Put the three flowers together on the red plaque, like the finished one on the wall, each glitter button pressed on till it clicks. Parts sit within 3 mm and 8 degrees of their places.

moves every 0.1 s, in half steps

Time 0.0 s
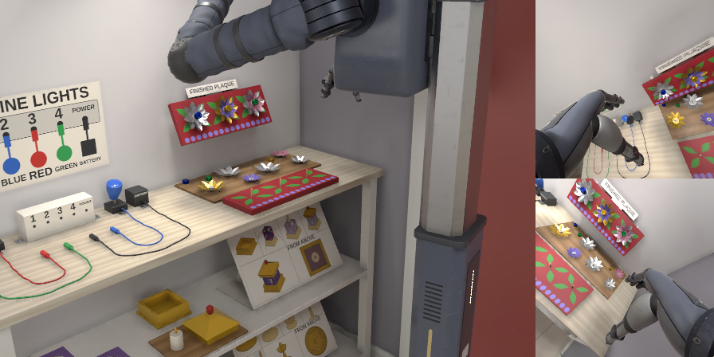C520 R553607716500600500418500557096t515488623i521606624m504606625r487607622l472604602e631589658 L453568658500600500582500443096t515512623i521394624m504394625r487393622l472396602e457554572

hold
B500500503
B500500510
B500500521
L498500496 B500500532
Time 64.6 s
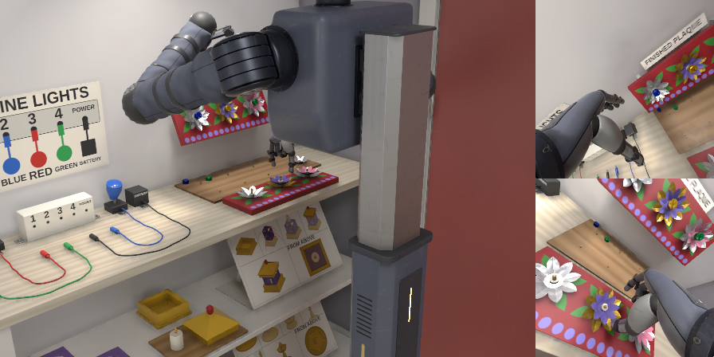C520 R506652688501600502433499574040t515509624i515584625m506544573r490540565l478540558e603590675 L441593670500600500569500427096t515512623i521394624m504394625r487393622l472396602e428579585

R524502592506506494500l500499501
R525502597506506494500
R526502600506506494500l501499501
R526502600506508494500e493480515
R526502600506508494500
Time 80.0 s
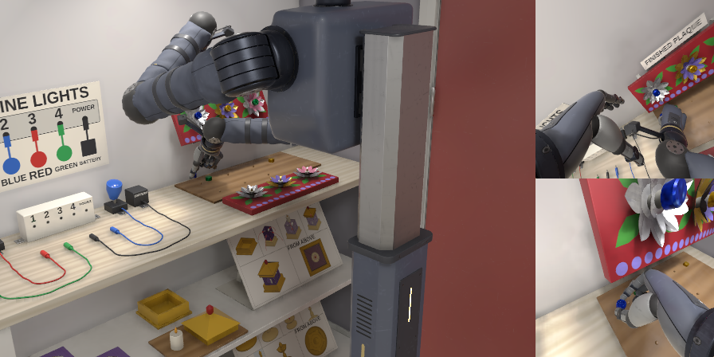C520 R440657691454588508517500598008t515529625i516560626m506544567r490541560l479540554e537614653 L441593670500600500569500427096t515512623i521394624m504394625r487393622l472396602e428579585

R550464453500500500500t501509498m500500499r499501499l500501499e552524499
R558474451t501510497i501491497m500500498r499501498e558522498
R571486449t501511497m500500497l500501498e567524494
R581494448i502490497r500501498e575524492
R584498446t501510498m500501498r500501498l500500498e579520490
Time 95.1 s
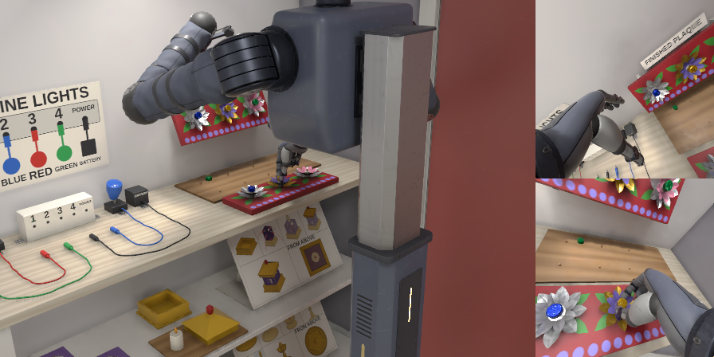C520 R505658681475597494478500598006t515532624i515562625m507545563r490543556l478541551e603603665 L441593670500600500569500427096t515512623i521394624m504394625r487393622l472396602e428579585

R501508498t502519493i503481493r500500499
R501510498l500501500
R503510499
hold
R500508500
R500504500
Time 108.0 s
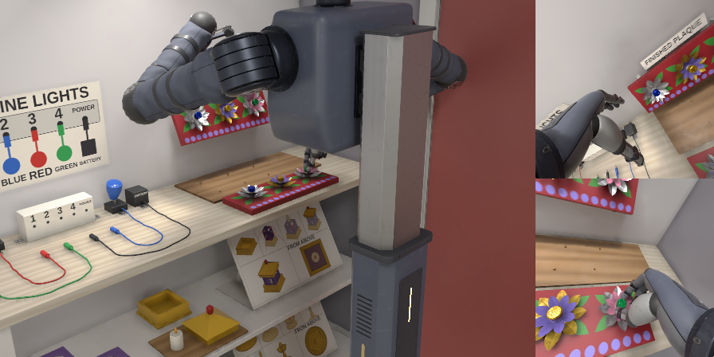C520 R526658701467594492479500598008t515530625i515562626m507544567r490542559l479540554e621581668 L441593670500600500569500427096t515512623i521394624m504394625r487393622l472396602e428579585

Rr500500502l500499502
Ri501495499m499500502r500499502
Rt501505499m499500502l500500501
Rr500500501
Rt501503499i500496499m500500501r500500501
R500496500t500501500i500499500m500500499r499500500
R500492500t500499500i500501500r500500499
R501482498t500498500i500502500
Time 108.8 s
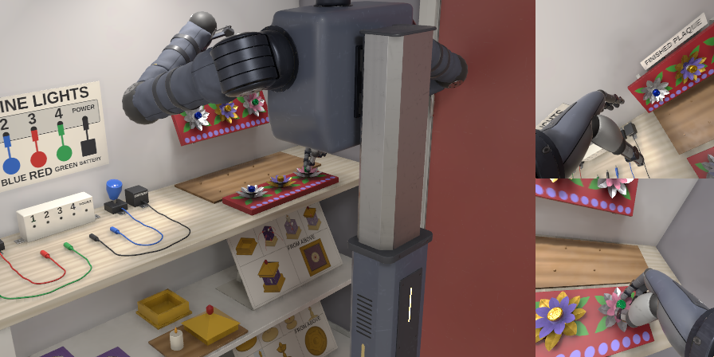C520 R526657701466594493479500598009t515529625i515562626m506544569r490541561l478540556e621580668 L441593670500600500569500427096t515512623i521394624m504394625r487393622l472396602e428579585

R501470498t500497500i499504500
R503460499501496498500t500491499i499510499m500500502r500500502l500499501
R503452502502488497500t500484499i500517499m500499503r500499503l500499502
R506450501501478494500t500483499i500518499m500499504r500499503l501499503
R508450502501470494500t500489500
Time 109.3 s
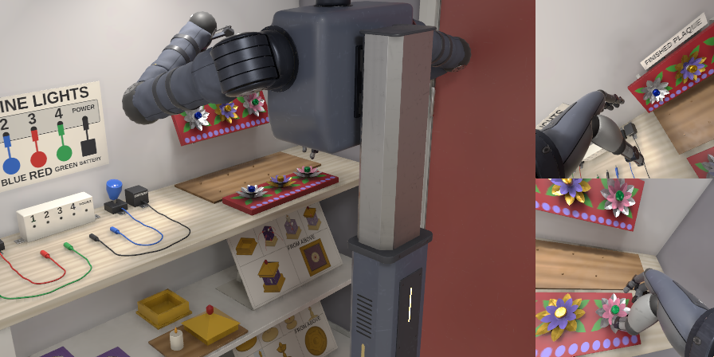C520 R527645701471595490467500594035t515512624i515582625m506543572r490540564l479539558e623570671 L441593670500600500569500427096t515512623i521394624m504394625r487393622l472396602e428579585

R510446503502464492500m500500502r500500502l500500502
R511442502502462492500
R511442502504464493500m500501501
R510444503504464493500
R508450502503468495500
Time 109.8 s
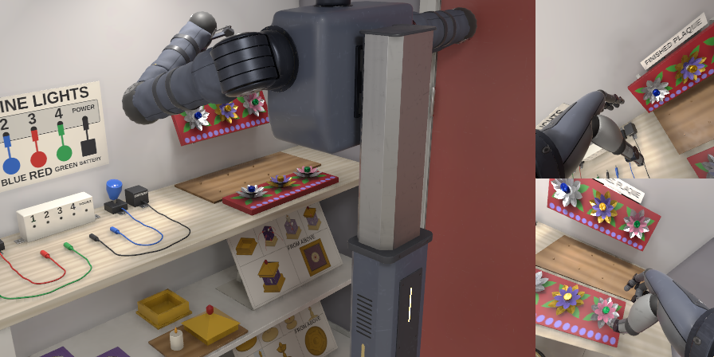C520 R530630701481597485437500578040t515509624i515584625m506544574r490540566l478539560e626551672 L441593670500600500569500427096t515512623i521394624m504394625r487393622l472396602e428579585

R508460502503474495500
R507474500502482497500
R504482500501488498500
hold
R500498500
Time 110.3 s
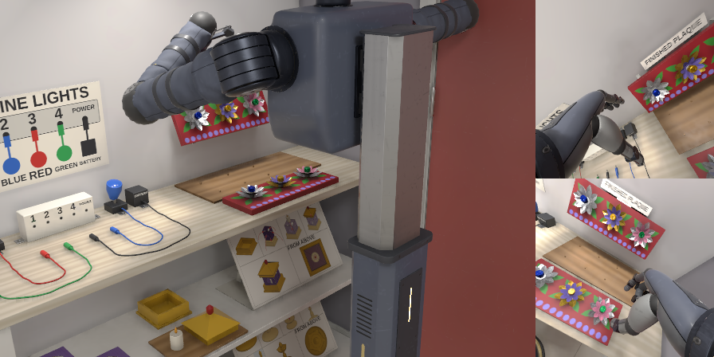C520 R532624702485598485428500570040t515509624i515584625m506544574r490540566l478539560e626544671 L441593670500600500569500427096t515512623i521394624m504394625r487393622l472396602e428579585

hold
hold
hold
hold
hold
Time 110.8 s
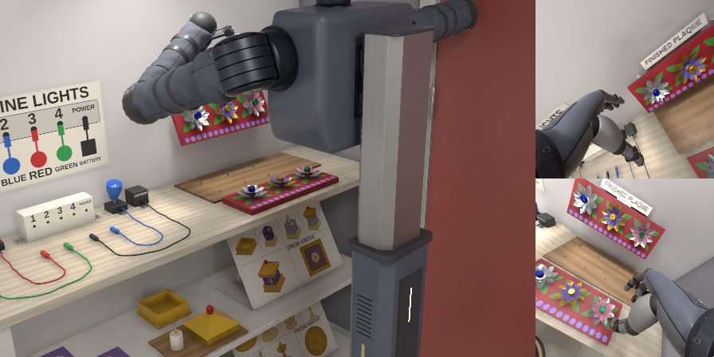C520 R532624702485598485428500570040t515509624i515584625m506544574r490540566l478539560e626544671 L441593670500600500569500427096t515512623i521394624m504394625r487393622l472396602e428579585

hold
hold
hold
hold
hold
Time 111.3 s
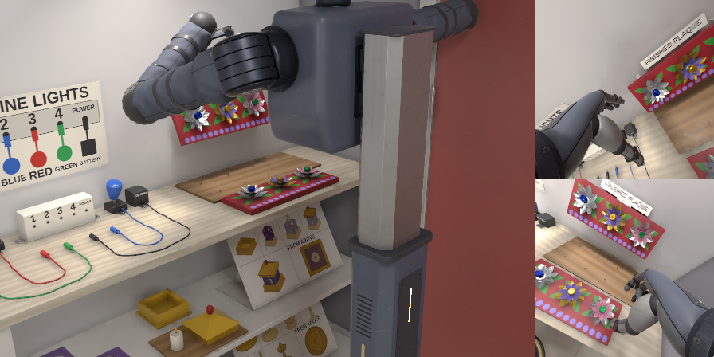C520 R532624702485598485428500570040t515509624i515584625m506544574r490540566l478539560e626544671 L441593670500600500569500427096t515512623i521394624m504394625r487393622l472396602e428579585

done
